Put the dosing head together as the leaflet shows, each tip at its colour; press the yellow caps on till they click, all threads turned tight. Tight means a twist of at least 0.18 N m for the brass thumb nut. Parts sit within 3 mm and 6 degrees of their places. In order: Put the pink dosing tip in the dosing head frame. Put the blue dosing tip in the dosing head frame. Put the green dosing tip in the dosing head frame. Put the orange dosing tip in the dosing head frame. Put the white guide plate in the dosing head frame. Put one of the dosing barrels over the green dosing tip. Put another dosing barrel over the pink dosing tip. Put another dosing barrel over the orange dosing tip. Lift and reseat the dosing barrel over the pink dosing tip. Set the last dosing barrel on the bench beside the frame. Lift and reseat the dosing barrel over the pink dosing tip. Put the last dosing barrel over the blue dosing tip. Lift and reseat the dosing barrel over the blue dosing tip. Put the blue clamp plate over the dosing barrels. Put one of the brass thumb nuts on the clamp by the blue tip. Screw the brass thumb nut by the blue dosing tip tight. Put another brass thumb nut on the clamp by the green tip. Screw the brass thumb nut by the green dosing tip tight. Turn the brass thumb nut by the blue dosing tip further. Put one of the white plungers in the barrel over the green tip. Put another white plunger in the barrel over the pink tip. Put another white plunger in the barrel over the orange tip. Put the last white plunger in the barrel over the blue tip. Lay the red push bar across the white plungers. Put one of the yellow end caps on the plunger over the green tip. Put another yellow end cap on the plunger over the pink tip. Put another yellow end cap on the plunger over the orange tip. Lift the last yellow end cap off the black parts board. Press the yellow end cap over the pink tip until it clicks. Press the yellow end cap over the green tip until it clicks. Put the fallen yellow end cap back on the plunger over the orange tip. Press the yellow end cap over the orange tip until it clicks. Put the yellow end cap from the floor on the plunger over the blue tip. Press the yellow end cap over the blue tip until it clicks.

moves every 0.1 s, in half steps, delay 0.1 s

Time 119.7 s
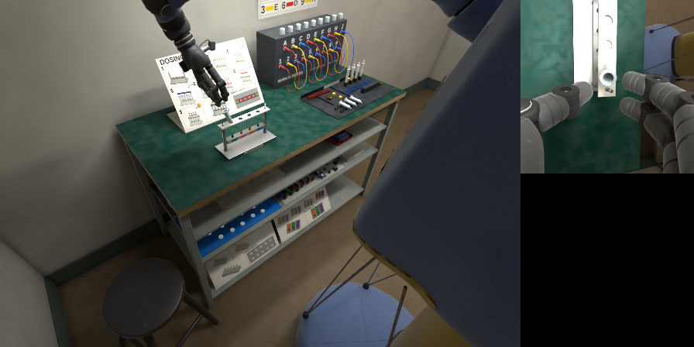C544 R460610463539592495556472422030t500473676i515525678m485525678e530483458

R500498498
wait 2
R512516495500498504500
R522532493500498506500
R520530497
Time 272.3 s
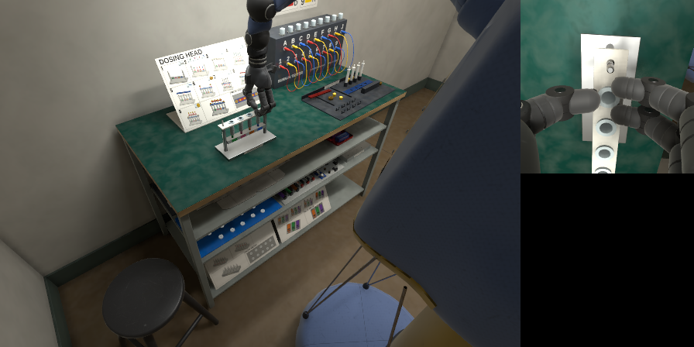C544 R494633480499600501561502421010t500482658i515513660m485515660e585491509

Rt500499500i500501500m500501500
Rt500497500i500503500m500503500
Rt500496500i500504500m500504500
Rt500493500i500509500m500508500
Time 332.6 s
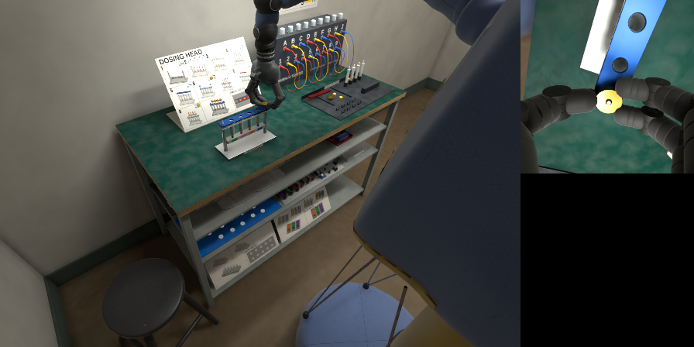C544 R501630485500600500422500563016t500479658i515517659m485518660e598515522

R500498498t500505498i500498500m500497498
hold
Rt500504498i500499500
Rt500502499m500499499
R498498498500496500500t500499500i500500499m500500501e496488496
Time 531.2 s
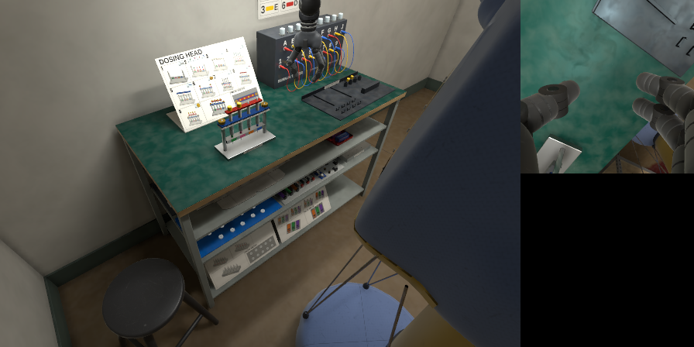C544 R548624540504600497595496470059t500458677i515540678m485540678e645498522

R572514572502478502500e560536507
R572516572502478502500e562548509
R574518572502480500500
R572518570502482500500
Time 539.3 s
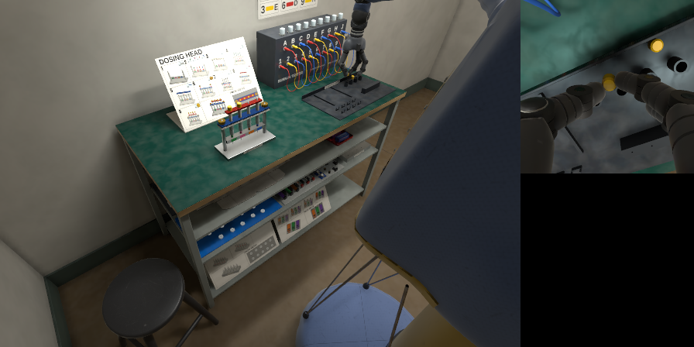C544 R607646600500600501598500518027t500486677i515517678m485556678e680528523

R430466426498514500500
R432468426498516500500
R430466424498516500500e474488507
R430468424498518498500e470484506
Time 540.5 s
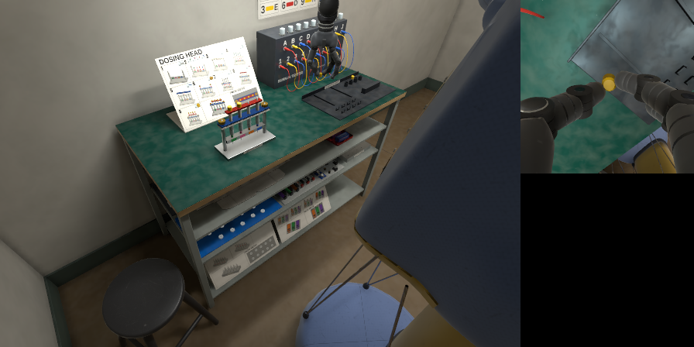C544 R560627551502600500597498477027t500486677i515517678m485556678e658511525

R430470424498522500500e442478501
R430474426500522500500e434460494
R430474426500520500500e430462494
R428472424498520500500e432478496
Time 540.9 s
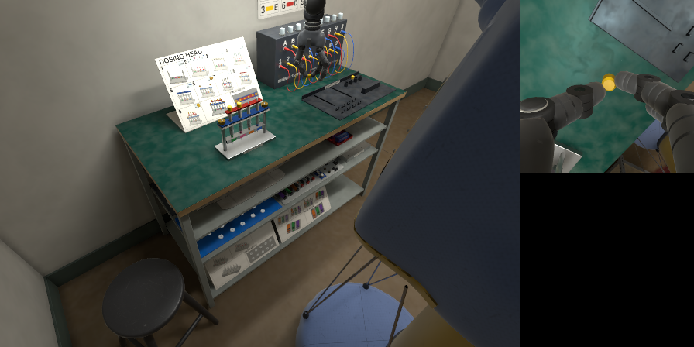C544 R544621535502600500592498461027t500486677i515517678m485556678e643503524

R430474424498520500500e432488496
R432476424500520498500e430486494
R430474424500520500500e421462482
R428476424500518500500e423462480
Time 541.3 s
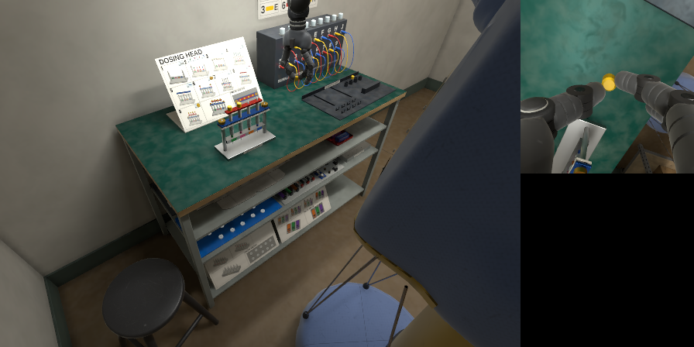C544 R528616518503600499585497447027t500486677i515517678m485556678e627496522

R428476424500518500500e425480484
R428478424500518500500e425492486
R428480424500518500500e425496484
R428482424498518500500e423490478
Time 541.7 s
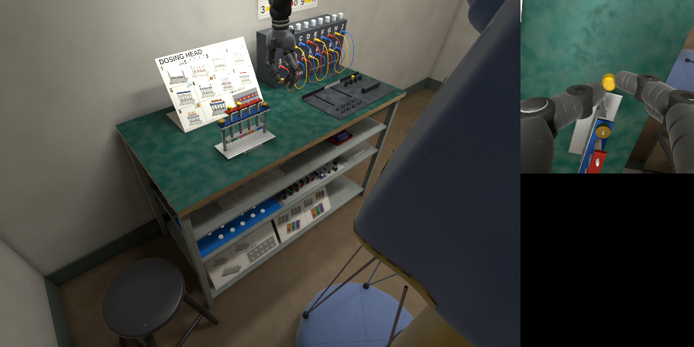C544 R512611502504600499576496435027t500486677i515517678m485556678e609492517

R428482424498516500500e420468464
R426482422500514500500e418468461
R428486422502514500500e420490468
R432494428500512500500e427506474
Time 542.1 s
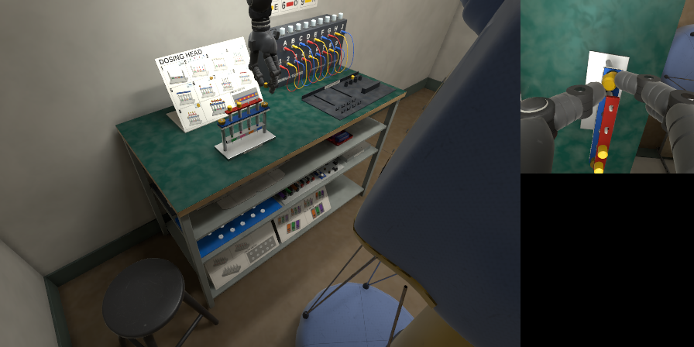C544 R495608485504600498568496426027t500486677i515517678m485556678e590486509

R439502437500510500500e435510476
R458514454500508500500
R477520473
R493512490500502502500
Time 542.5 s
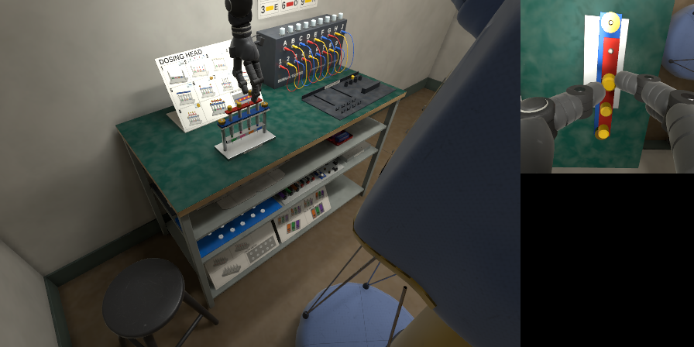C544 R484610473505600498562495422027t500486677i515517678m485556678e579488505

R500502496
hold
R500498496
hold
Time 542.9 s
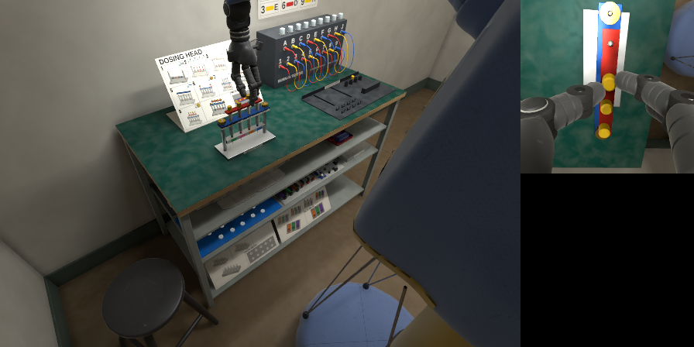C544 R484611473504600498562496421027t500486677i515517678m485556678e579489505

hold
hold
R500500498
hold
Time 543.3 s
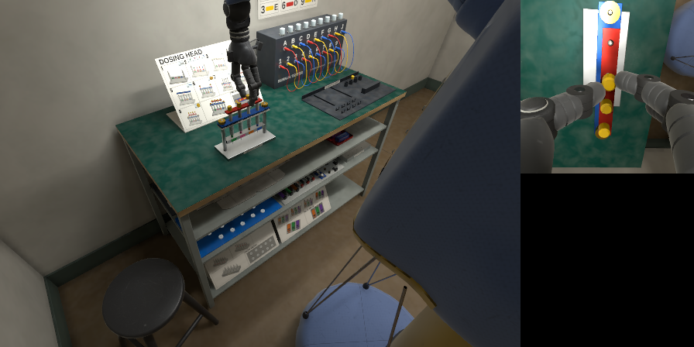C544 R483612473504600498562496421027t500486677i515517678m485556678e579489505

R500498496
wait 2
R502500496500500504500
R504502496501500514500
R506504496503500516500
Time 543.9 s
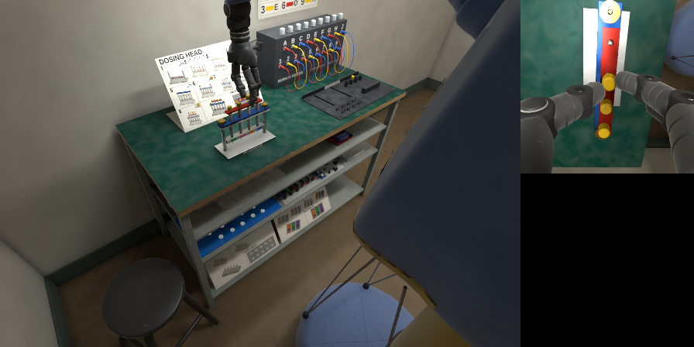C544 R484612473502600498562498421027t500486677i515517678m485556678e582490507

R504504498
R500504496
R496506496
R498508496
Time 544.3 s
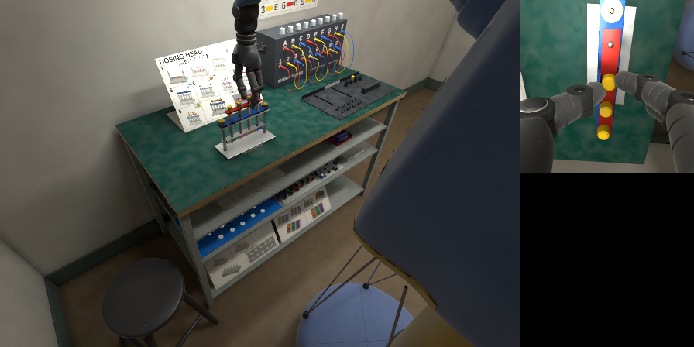C544 R484614473496600499562502421027t500486677i515517678m485556678e584491509

R502496498
R502492498
hold
hold
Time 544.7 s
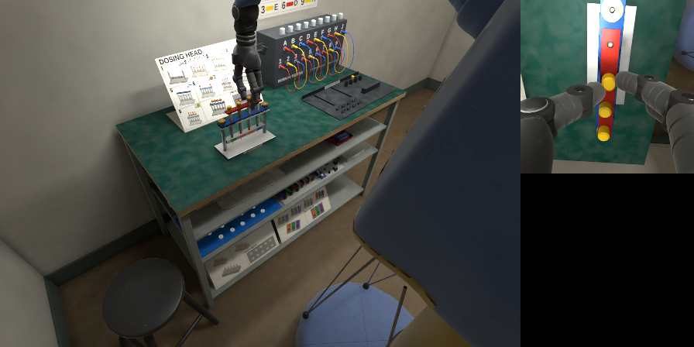C544 R484614473496600499562502421027t500486677i515517678m485556678e584491509

hold
hold
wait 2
R498496498
R496498498
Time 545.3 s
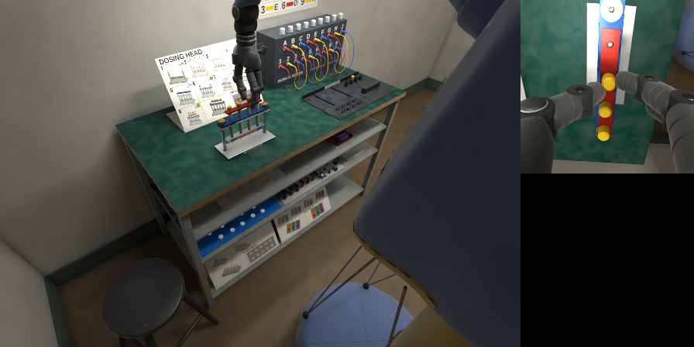C544 R484614473496600499562502421027t500486677i515517678m485556678e584491509

hold
R500500496
R500502496
R500504496
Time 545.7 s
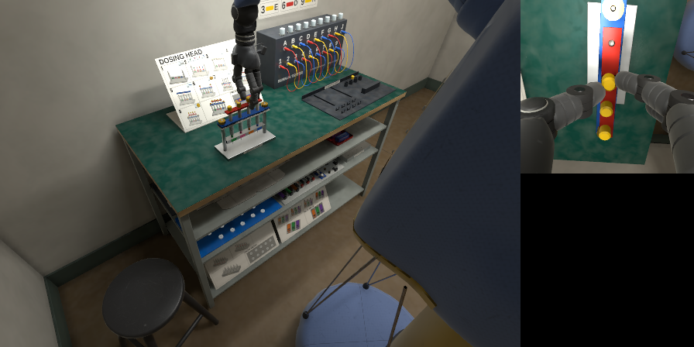C544 R484614473496600499562502421027t500486677i515517678m485556678e584491509

R500504498
R500504498
hold
hold
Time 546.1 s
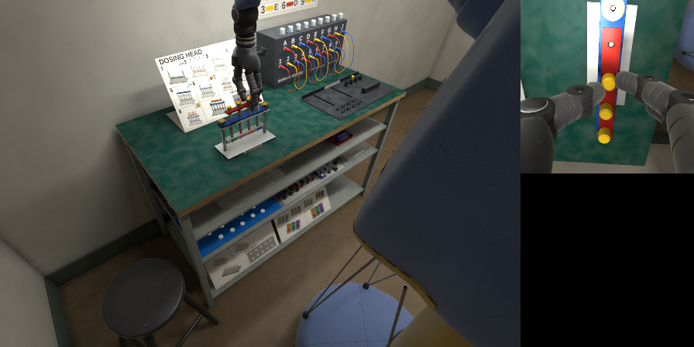C544 R484615473496600499562502421027t500486677i515517678m485556678e583492509

hold
R500496496t500502499i500497499
R500494496t500501500i500499500
Rt500499500i500501500m500502500
R500492498t500497500i500503500m500503500
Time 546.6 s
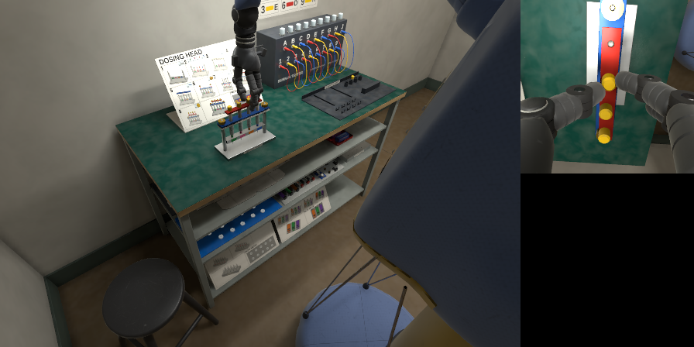C544 R484615473496600499562502421028t500486677i515518678m485556678e583492509

R500476498t500496500i500504500m500505500
R506462504500498500500t500489500i500510500m500507500
R531470528500494500500t500475500i500521500m500514500
R557488555500490500500t500477500i500518500m500510500e567494524
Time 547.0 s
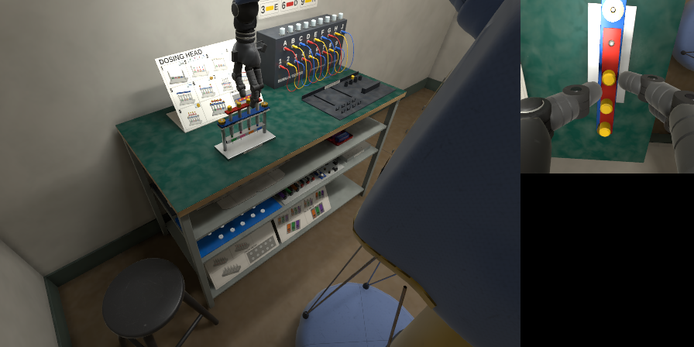C544 R485610474496600499563502422043t500478677i515525678m485562678e589489510

R572502570500488500500t500484499m500504499e579502528
R574506572502486498500t500494499m500497499e579506528
R572510572502484498500m500494500e577508524
R572512572500482498500m500494500e577510522
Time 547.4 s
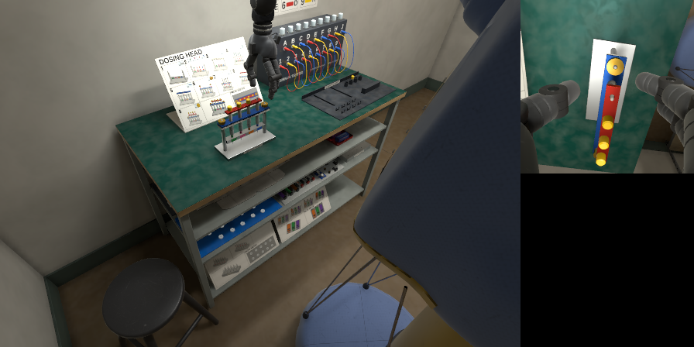C544 R501611490496600499570502429073t500458677i515540678m485567678e607489516

R572512572500482498500m500493500e577510520
R572510572502482500500m500493500
R572512570502480500500m500493500
R574514572502480498500m500493500
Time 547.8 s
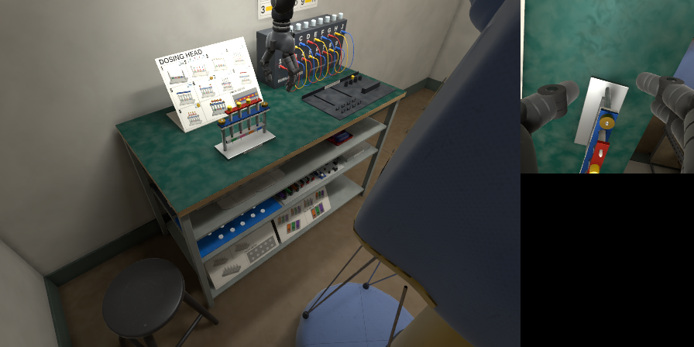C544 R517614507496600499580502440069t500458677i515540678m485560678e625492520

R574516574502480498500m500493500e568514510
R572514572502478498500m500493500e566510506
R570512570502478498500m500493500e564514505
R572514572502478498500m500493500e567534512
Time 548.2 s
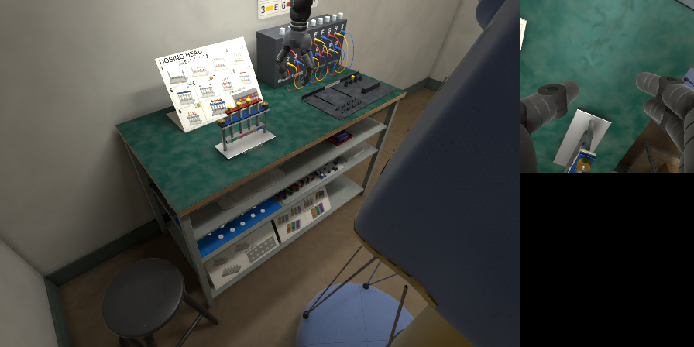C544 R534618524497600499589502454065t500458677i515540678m485551678e641494521

R572516572502478498500m500493500e569552516
R574518572502478498500m500493500e566542510
R572516572502478498500m500494500e556522501
R570514570502476500500e548518499
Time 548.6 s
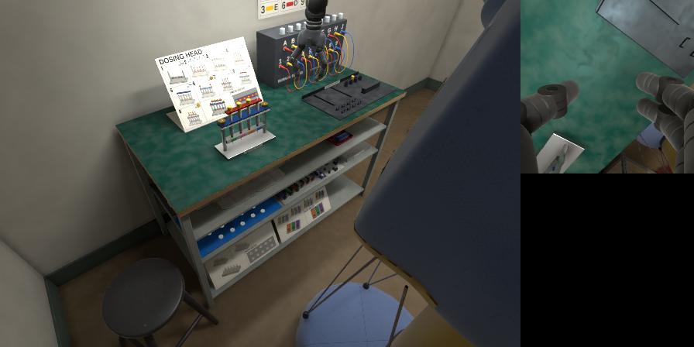C544 R550622541498600499595502470061t500458676i515540678m485543678e656502523

R570514570502476500500e548516497
R572516570502478498500e544522498
R572516572502478498500e546544505
R574518574502478498500
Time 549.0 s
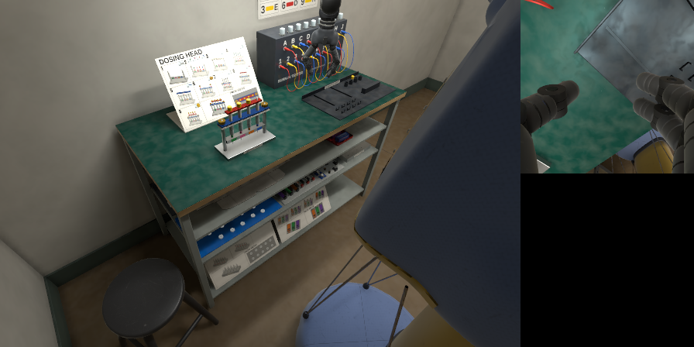C544 R566626557498600499599502488060t500458676i515540678m485541678e667508522

R574520574502478498500
R570518570502478498500
R570516570502478500500
R570516570502480500500e526536501
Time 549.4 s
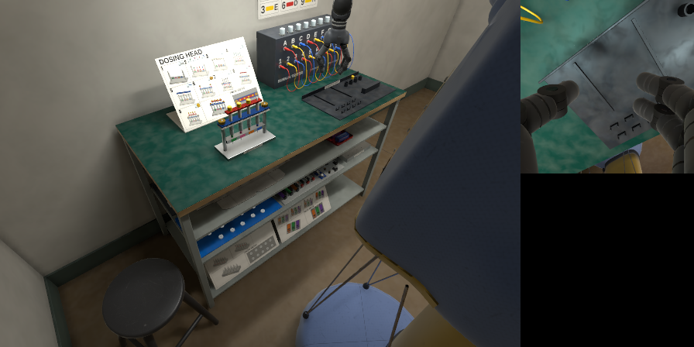C544 R583631574499600499600501505060t500458676i515540678m485541678e675513522

R572518572502482498500e518538503
R574520574502482498500e510526503
R570520572502480498500
R570520572502482498500e502534506
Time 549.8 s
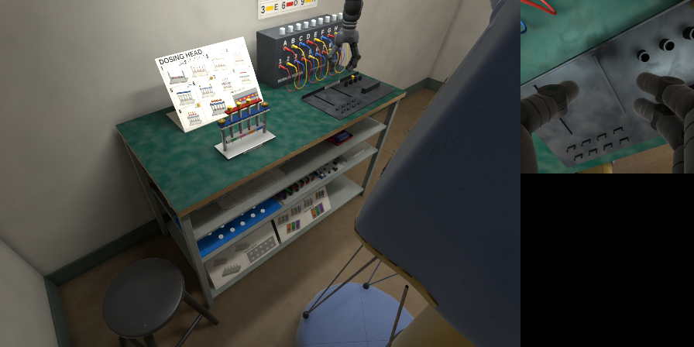C544 R599636591499600499598501520060t500458676i515540678m485541678e678518522

R568520570502484500500
R574524570502484500500
R567524566502486498500
R559524559504488498500
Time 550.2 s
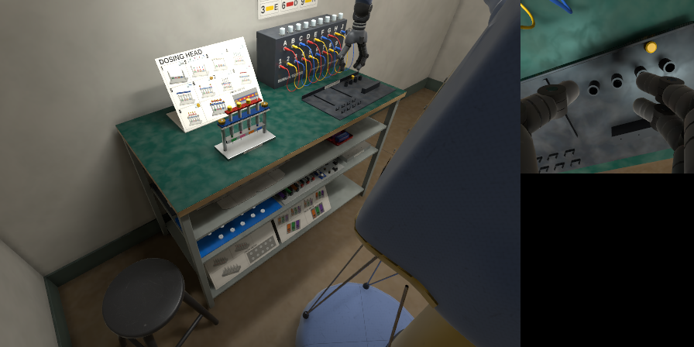C544 R615642608499600499594501533060t500458676i515540678m485541678e677524524

R540526540504492498500
R521522521502496500500
R506512504
hold
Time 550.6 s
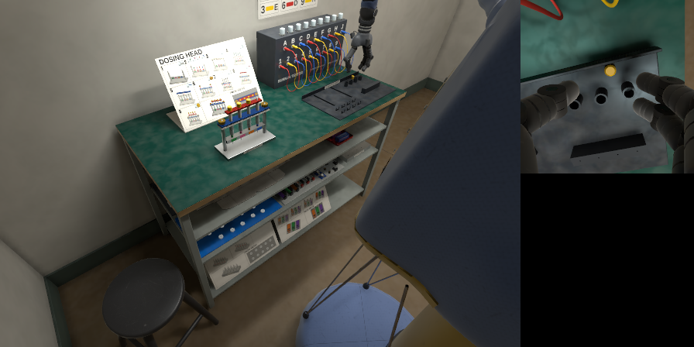C544 R623648616500600499593501538060t500458676i515540678m485541678e675527525

hold
hold
hold
hold
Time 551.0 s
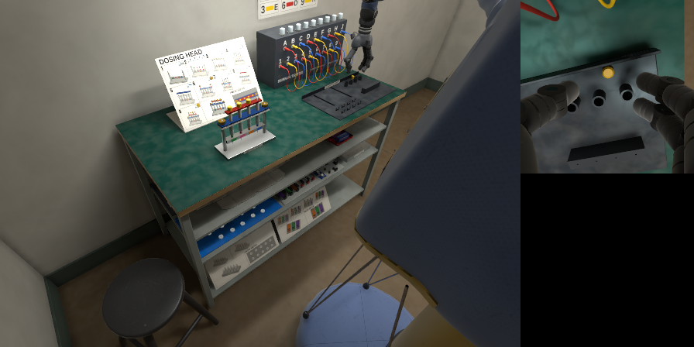C544 R623649616500600500593500538060t500458676i515540678m485541678e676527524

R498494498
hold
R498494496
hold
hold
